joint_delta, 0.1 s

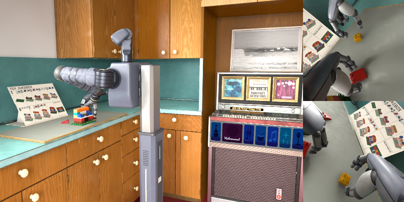R joints 96 61 -110 101 100 -38 -17, 547 -239 69, 1 0 -100, 63 77 0, 54, tips 15 12 124, 24 81 125, 6 81 126, -10 40 66, -21 39 60. L joints 96 -1 -114 107 49 -70 104, 427 -125 38, 0 0 -100, -95 33 0, 41, tips 16 -18 125, 23 -74 126, 6 -75 125, -10 -40 66, -21 -39 59. Torso joints 745. Base. Camera -809 1490 413, 42 -90 -13, -91 -42 -1

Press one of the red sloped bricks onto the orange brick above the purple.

R498499499500499502500499t500500500m500500500r500500500l500500500 L471506507495477487490492t499495500i500506500m500505500r500500500l500500499 T502 B500500500
